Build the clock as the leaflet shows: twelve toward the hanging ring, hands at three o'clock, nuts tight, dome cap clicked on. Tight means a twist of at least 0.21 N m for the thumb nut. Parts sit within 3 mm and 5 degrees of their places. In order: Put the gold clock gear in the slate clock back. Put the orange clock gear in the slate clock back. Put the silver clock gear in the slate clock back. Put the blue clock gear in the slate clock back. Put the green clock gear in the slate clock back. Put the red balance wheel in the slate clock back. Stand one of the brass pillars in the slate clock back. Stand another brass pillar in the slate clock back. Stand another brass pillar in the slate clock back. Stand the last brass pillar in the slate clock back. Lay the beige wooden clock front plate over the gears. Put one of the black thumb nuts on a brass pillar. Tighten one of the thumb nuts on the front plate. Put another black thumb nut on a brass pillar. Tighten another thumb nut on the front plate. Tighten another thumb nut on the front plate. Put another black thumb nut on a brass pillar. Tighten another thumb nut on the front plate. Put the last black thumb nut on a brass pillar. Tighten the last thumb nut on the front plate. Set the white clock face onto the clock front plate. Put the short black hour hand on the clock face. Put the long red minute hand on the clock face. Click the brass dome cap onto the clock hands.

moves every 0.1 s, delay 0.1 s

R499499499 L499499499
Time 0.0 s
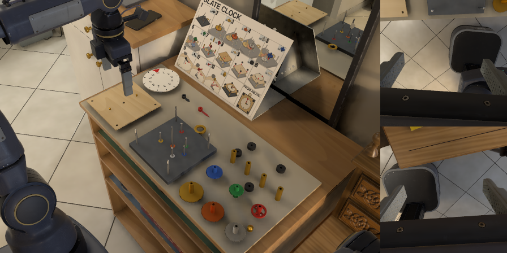C546 R561677302500600500555500416110e499592260 L456645431500600500555500416110e394589383

B501503500
B502510502
L499500501 B504519504
R498499502 B507529505
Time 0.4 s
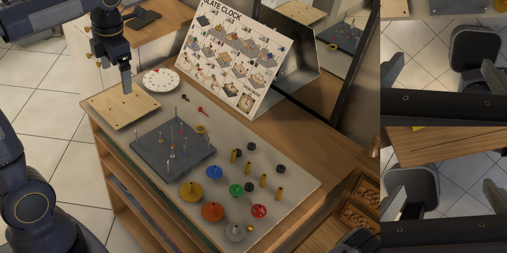C546 R560677304500600500555500417110e498592262 L455645433499600500555500417110e393589385

B509539507
B510546509
B511553510
B512558510
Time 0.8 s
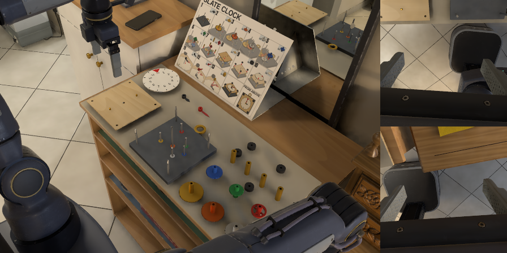C546 R553677325500600500557500418110e494592279 L445645452499600500557500418110e386589400

B513561511
B514564512
B514565512
B514564511
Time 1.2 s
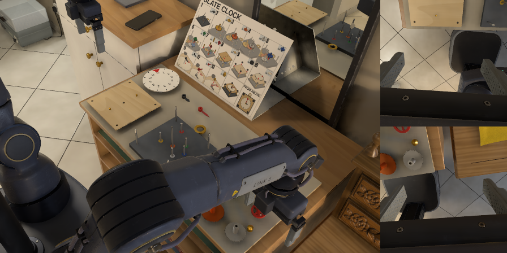C546 R542677356500600500560500420110e484592307 L430645479500600500560500420110e373589424

B513563511
B513559511
B512554510
B510547509
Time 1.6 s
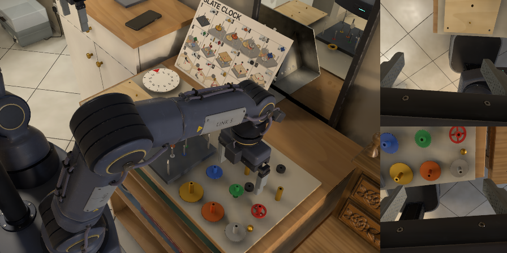C546 R530677386500600500563500422110e474592336 L413645505500600500563500422110e358589448

B509540507
B507532506
B505522504
B503513502
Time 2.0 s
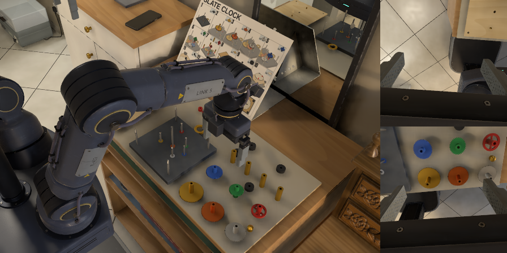C546 R522677404500600500564500424110e467592354 L403646520500600499564500424110e348589464

hold
hold
R492506497500500500460
R483514497500500500460
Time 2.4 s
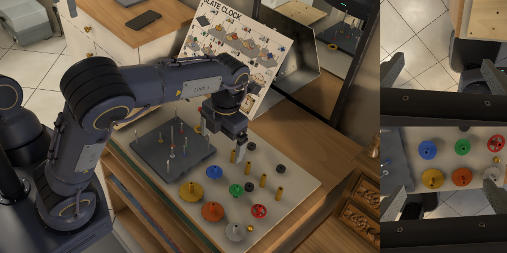C546 R521677405500600500564500424110e465592357 L402645521500600500564500424110e347589467

R475521495500499500460
R471527493
R471534493
R475538495500500500460
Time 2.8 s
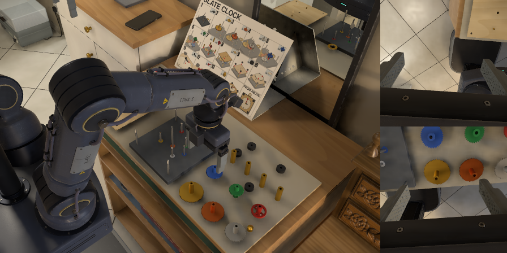C546 R510688403500600500565500424092e462591355 L402645522500600500565500424110e347589467

R483538496500500500460
R489536497501500500460
R495526498
R497516499500500500500
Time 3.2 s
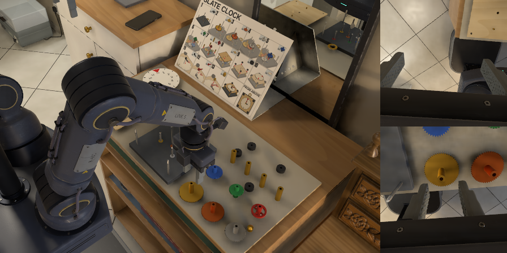C546 R504705402500600500565500424034e466592357 L402645522500600500565500424110e347589467

R499508499
hold
hold
hold
hold
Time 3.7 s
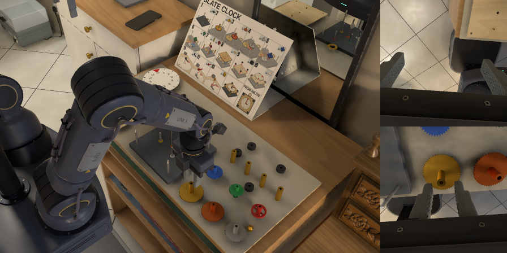C546 R504708402500600500565500424030e468593359 L402645522500600500565500424110e347589467

R499499500
hold
R498499500
hold
R499499499
R500499499
R500501499
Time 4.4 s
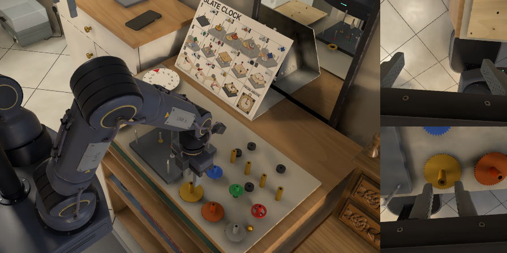C546 R503708402500600500565500424030e468593359 L402645522500600500565500424110e347589467

R499509500
R498518500
R498520500
R499516499
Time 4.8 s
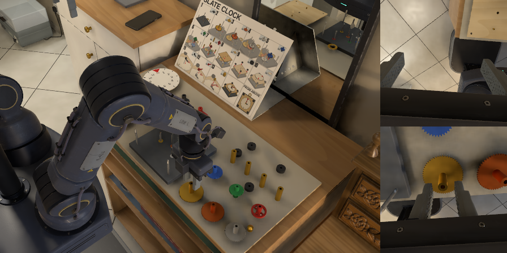C546 R503713402500600500565500424030e471595361 L402645522500600500565500424110e347589467

R500509499
hold
hold
R499499500500500500470
hold
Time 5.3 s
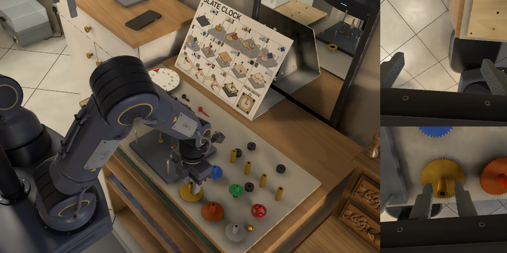C546 R503717402500600500565500424030e474596363 L402645522500600500565500424110e347589467

hold
hold
hold
hold
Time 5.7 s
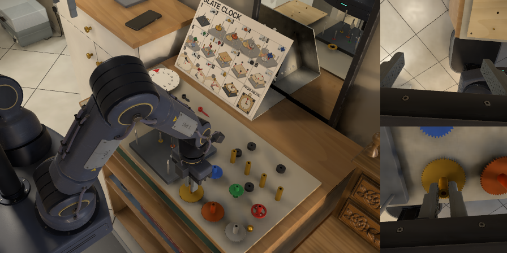C546 R503717402500600500565500424014e474596363 L402645522500600500565500424110e347589467

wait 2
R500488499
R499476499
R498464503
R495457509
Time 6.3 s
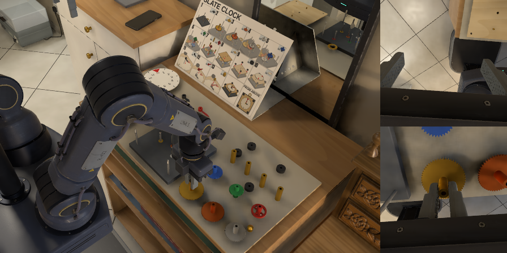C546 R503712402500600500565500424014e471594361 L402645522500600500565500424110e347590467

R488462522
R482471534
R479478541
R478482542
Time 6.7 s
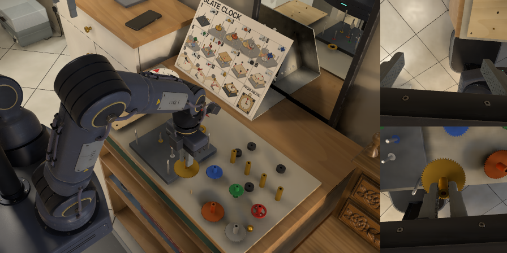C546 R498696411500600500565500424014e463591358 L402645521500600500565500424110e347590467

R477483543
R476482543
R477483542
R478484540
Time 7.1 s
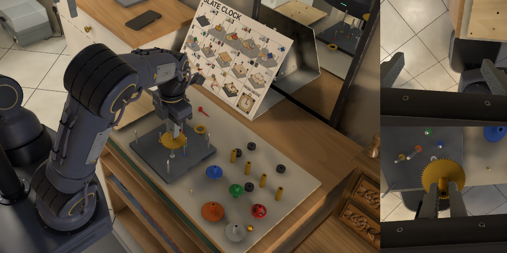C546 R489688430500600500565500424014e466592366 L402645522500600500565500424110e347589467

R481490535
R485497528
R491505518
R495510509
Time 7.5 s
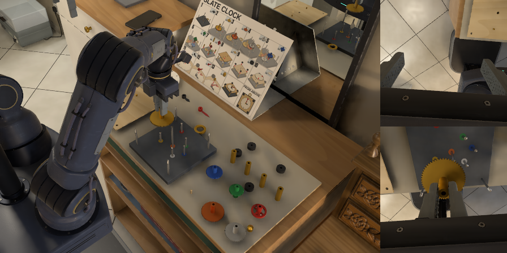C546 R480684446500600500565500424014e468593376 L402645522500600500565500424110e347589467

R497514503
R498515501
R499515500
R500516499
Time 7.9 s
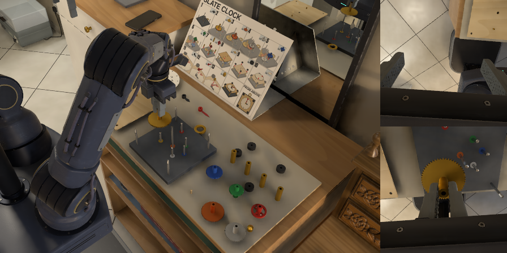C546 R479690449500600500565500424014e469594381 L402645522500600500565500424110e347589467

R500516498
R500515498
R500514499
R499512499
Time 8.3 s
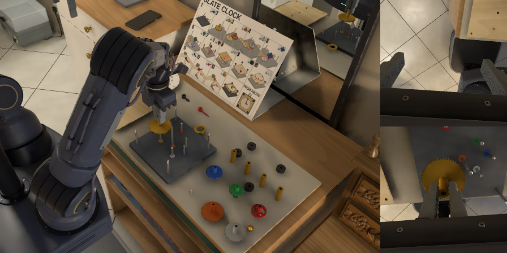C546 R479697449500600500565500424014e471596384 L402645522500600500565500424110e347589467

R499507499
hold
hold
hold
R499501500
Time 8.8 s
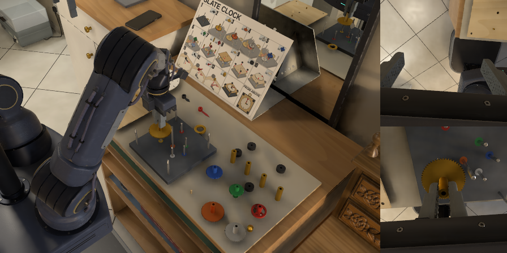C546 R479701449500600500565500424014e472596386 L402645522500600500565500424110e347589467

R499503500
R499504500
R499503499
R499503499
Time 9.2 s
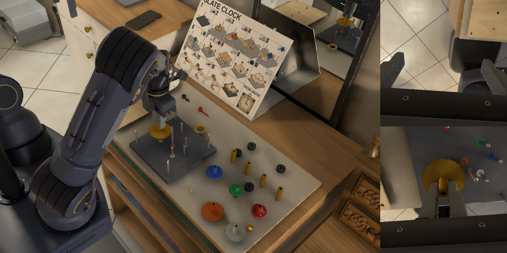C546 R479703450500600500565500424014e472597387 L402645522500600500565500424110e347589467

R500503499
R500502499
hold
hold
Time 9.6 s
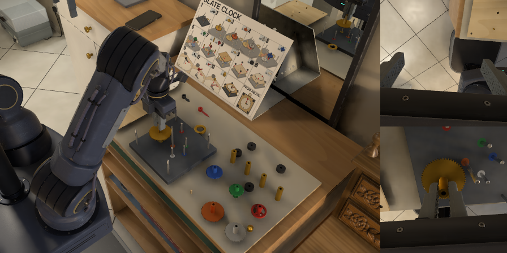C546 R479704449500600500565500424014e473597388 L402645522500600500565500424110e347589467

R500506499
R500513499
R500516499
R500514499
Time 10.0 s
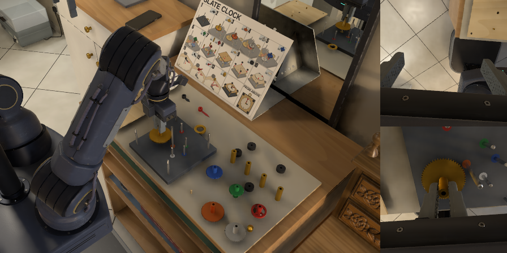C546 R479708449500600500565500424014e474598389 L402645522500600500565500424110e347589467

R500510499
R500507499500500500515e505504503
R500503499500500500511
hold
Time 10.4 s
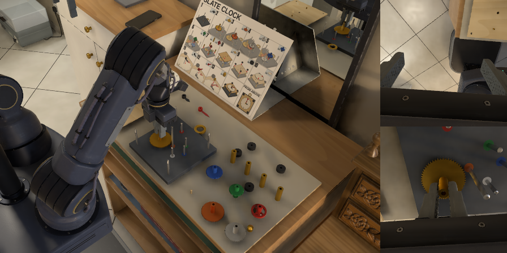C546 R479713449499600500565500424014e475600392 L402645522500600500565500424110e347590467

hold
hold
hold
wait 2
R499487499
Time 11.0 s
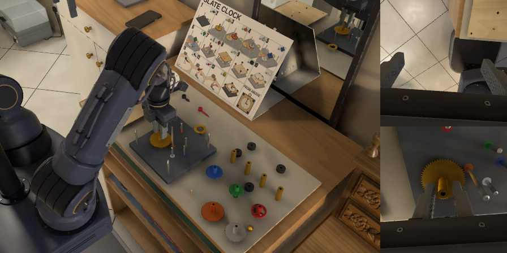C546 R479712449500600500565500424025e476600392 L402645522500600500565500424110e347590467

R500474498500500500506
R504463491
R510460482
R518472470
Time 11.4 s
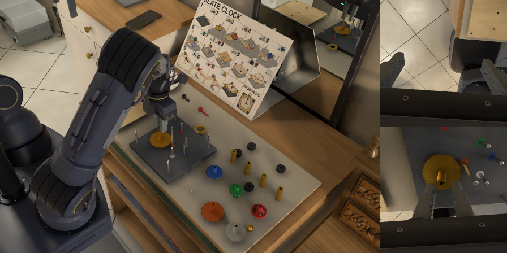C546 R479702448500600500565500424027e473597385 L402645522500600500565500424110e347590467

R524488459
R527499453
R527505453
R528507453
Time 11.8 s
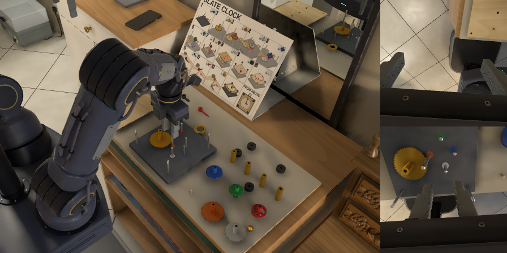C546 R489695432500600500565500424031e469593370 L402645522500600500565500424110e347590467

R528507453
R528507452
R528507452
R528507453
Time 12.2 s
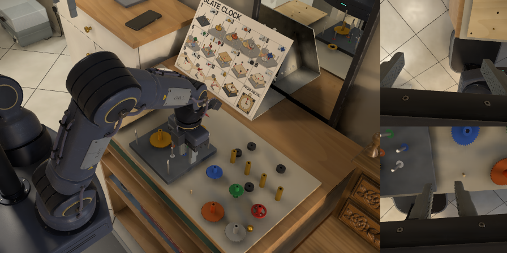C546 R502698411499600500565501424031e467593360 L402645522500600500565500424110e347590467

R528507454
R526508456
R522510461
R513514475
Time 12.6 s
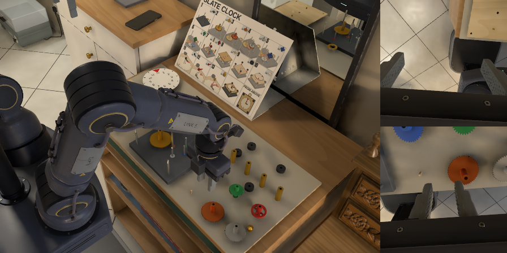C546 R514702392499600500565501424031e466593355 L402645522500600500565500424110e347590467

R505515490
R501509498
hold
hold
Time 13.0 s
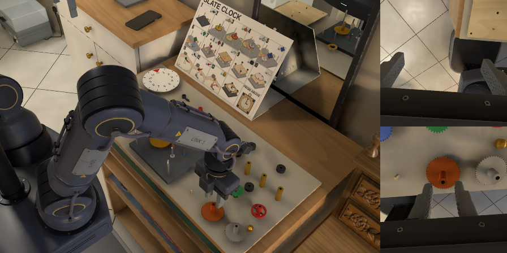C546 R518708385499600500565500424031e470595355 L402645522500600500565500424110e347590467

R498510500
R498520500
R499522499
R499517499
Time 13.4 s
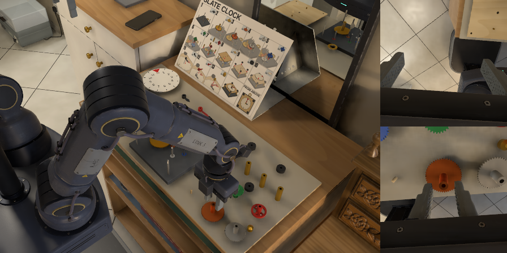C546 R518712385500600500565500424031e473596357 L402645521500600500565500424110e347590467

R499509500
hold
hold
R500499499500500499470
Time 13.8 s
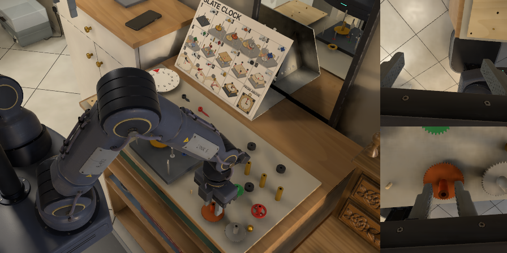C546 R518717385500600500565500424031e476598358 L402645521500600500565500424110e347590467

hold
hold
hold
hold
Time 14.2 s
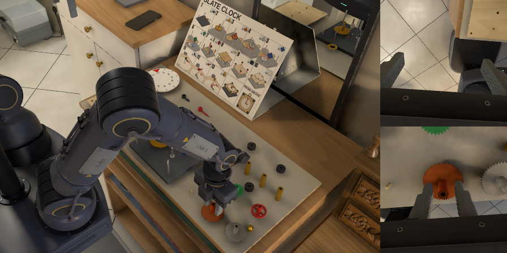C546 R518717385500600500565499424024e476598358 L402645521500600500565500424110e347590467

hold
hold
hold
R499488500
R498477502
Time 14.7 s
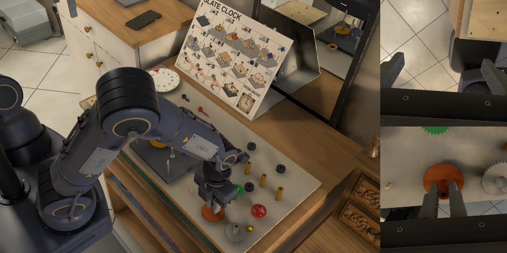C546 R518717385500600500565499424014e476598358 L402645521500600500565500424110e347590467

R491474515
R485476529
R481478538
R478480541
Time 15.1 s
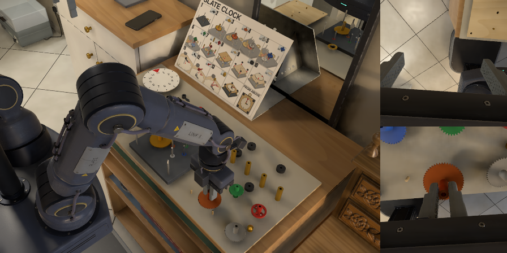C546 R514707392501600500565499424014e469594357 L402645521500600500565500424110e347590467

R477480543
R478481542
R478482542
R478482542
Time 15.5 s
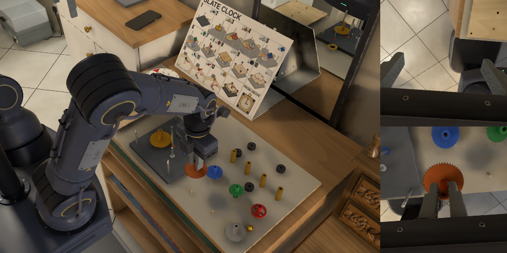C546 R505698410501600499565499424014e467593361 L402645522500600500565500424110e347590467

R478482542
R479481542
R479481541
R480484538e506503517
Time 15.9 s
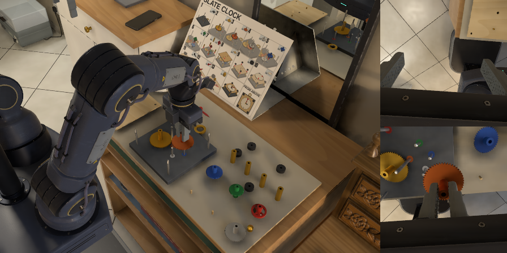C546 R496691429500600499565499424014e468593368 L402645522500600500565500424110e347590467

R484491529
R489498520
R494505510
R498509503501500500500
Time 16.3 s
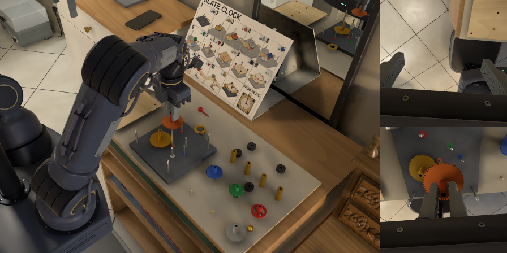C546 R489687443500600499565499424014e470594375 L402645522500600500565500424110e347590467

R500507500
R500502499
hold
hold
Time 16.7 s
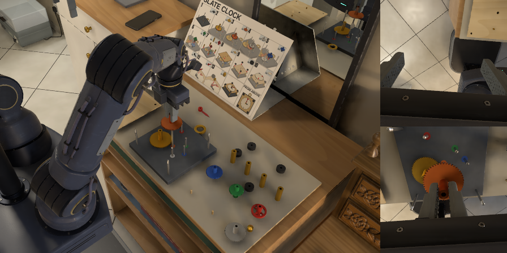C546 R488689444500600500565500424014e471594376 L402645522500600500565500424110e347590467

R500500499
R500502499
R500503499
R500503499
R500504499
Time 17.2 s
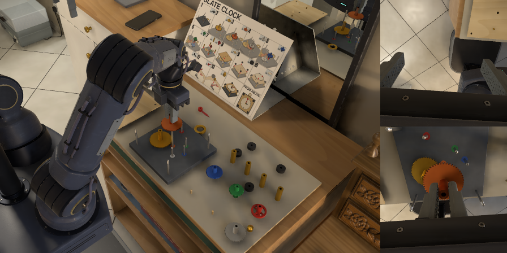C546 R488690444500600500565500424014e471595377 L402645522500600500565500424110e347590467

R500504499
R499503499
hold
hold
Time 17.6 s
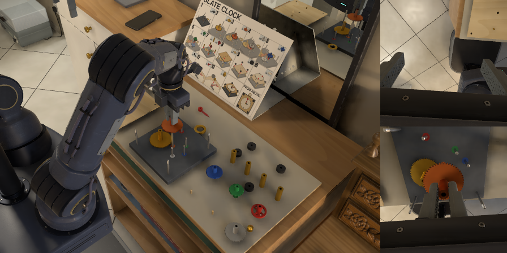C546 R488692444500600500565500424014e472595378 L402645522500600500565500424110e347590467

hold
R500509499
R500520499
R499526499
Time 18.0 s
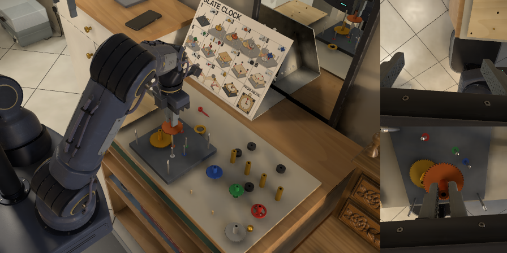C546 R488696444500600500565500424014e472595378 L402645522500600500565500424110e347590467

R499527499
R499527499
R500525499
R500519499
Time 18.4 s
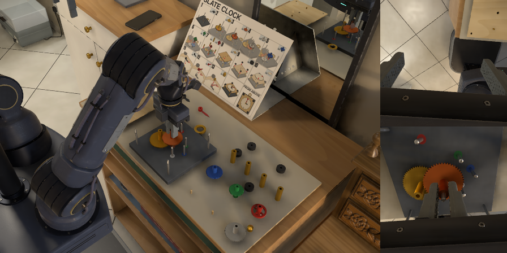C546 R488708444500600500565500424014e476598384 L402645522500600500565500424110e347590467

R500513499500500500514
R499506499500500500511
hold
hold
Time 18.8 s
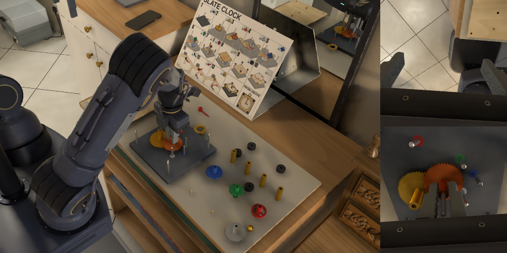C546 R488713444500600500565500424014e478601388 L402645522500600500565500424110e347590467

hold
hold
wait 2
R500488499
R500475499
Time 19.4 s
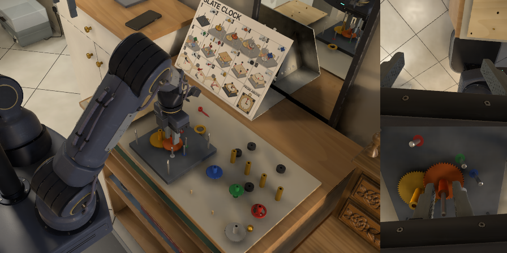C546 R488713444500600500565500424025e478601388 L402645522500600500565500424110e347590467

R500462500
R501456497500500500506
R507462486
R514477473
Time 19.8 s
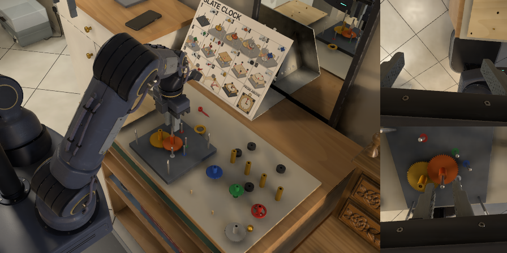C546 R489696443500600501565500424025e473596380 L402645522500600500565500424110e347590467

R521491462
R525502455
R526507454
R525507455
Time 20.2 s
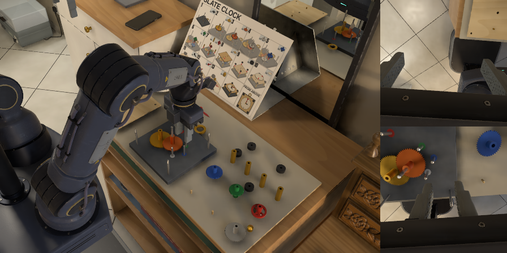C546 R499693426500600500565500424031e469593367 L402645522500600500565500424110e347590467

R525507455
R526507454
R526507454
R525506455
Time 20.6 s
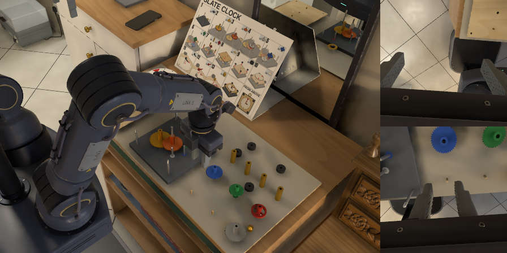C546 R510697406500600500565500424031e467593359 L402645522500600500565500424110e347590467

R525506455
R526507454
R525507455
R525507455
